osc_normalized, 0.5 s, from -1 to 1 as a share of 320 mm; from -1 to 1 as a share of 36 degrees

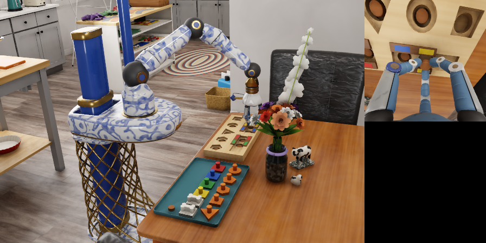R 479 318 792, -1 0 -100, 38 93 0, 20, tips 0 -18 146, 16 9 146, -15 9 146. Base. Camera 943 -1432 1604, -39 83 -41, 91 40 -6

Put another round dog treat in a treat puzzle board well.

[0.001, -0.002, -0.013, 0.000, 0.000, 0.000, 0.74, 0.000, -0.011, 0.003, 0.004, 0.004, 0.003, -0.004, 0.004, 0.004, 0.000, 0.000, 0.000]
